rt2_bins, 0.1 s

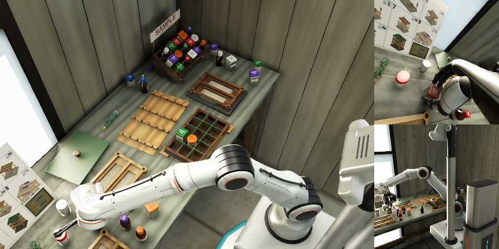R 661 389 77, 0 0 -100, 89 -46 0, 47, tips 21 33 176, 34 100 178, 9 101 178, -14 57 94, -30 56 85. Base. Camera 60 653 1288, 35 -52 -78, -83 -55 -1

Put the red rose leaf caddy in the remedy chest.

0 128 128 128 128 128 128 181 128 130 128 128 126 128 128 126 128 128 128 128 128 128 128 128 128 128
